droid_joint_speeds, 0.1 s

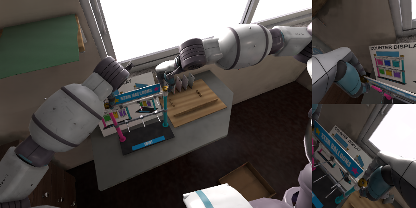R joints 129 22 -90 112 66 -75 68, 656 149 339, 1 -1 -100, 90 44 0, 9, tips 17 37 153, 23 79 154, 9 54 87. L joints 105 74 -63 126 58 -110 93, 615 430 341, 0 0 -100, -60 -80 0, 11, tips 22 -36 153, 23 -80 155, 9 -54 87. Torso joints 429. Base. Camera 132 280 865, 63 -9 -77, -20 -98 -5

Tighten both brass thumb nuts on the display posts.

[0.01, -0.01, 0.00, 0.01, 0.00, -0.01, 0.02, 1.00, 0.000, 0.000, 0.000, 0.000, 0.000, 0.000, 0.000, -0.001, -0.018, -0.15, 0.46, 0.13, 0.11, 0.19, 1.17, -1.41, 1.00, 0.000, 0.000, 0.000, 0.000, 0.000, 0.000, 0.000, -0.003, -0.024, 0.000, 0.000, 0.000, 0.00]
